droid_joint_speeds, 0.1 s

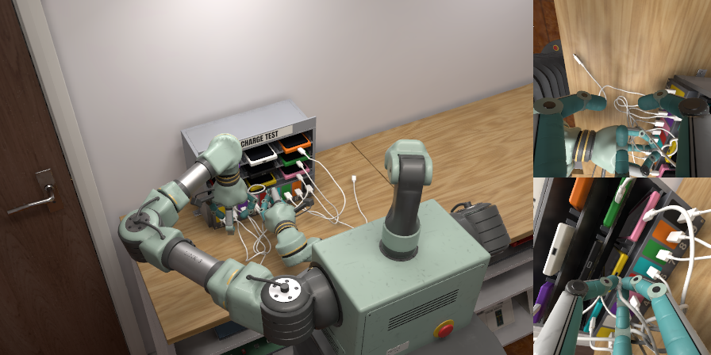R joints 39 5 -72 98 -9 -109 -68, 590 3 103, 98 -18 -11, -10 4 -99, 1, tips 0 -14 145, 6 3 145, -3 3 146. L joints 85 34 -78 101 130 -123 -35, 500 154 150, 0 0 -100, 82 57 0, 47, tips 0 32 133, 27 -16 132, -27 -16 132. Torso joints 392. Base. Camera -544 495 1253, 69 -30 -66, -42 -91 -3

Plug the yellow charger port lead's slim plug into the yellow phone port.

[0.05, 0.00, 0.02, -0.07, 0.01, 0.10, 0.05, 0.65, 0.000, 0.000, 0.000, 0.000, 0.000, 0.000, 0.000, 0.000, 0.000, 0.00, 0.00, 0.00, 0.00, 0.00, 0.00, 0.00, 0.67, 0.000, 0.000, 0.000, 0.000, 0.000, 0.000, 0.000, 0.000, 0.000, 0.000, 0.000, 0.000, 0.00]
